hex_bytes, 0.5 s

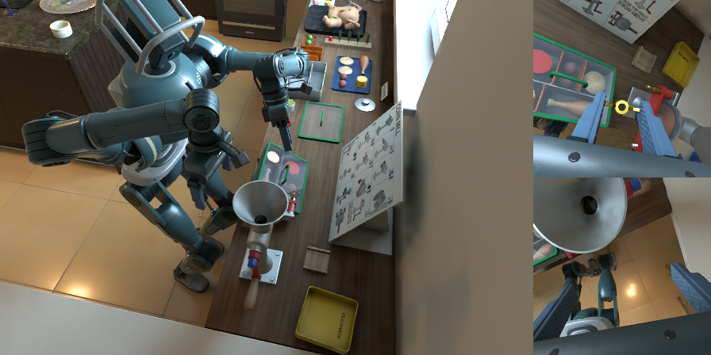R -113 643 524, 0 100 0, -40 0 -92, 110. L 62 734 745, 26 89 -39, -5 -39 -92, 38. Base. Camera 1020, 0 76 65, 100 0 0

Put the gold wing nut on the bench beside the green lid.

800800800800800800000800800800800800800FFF89C947781
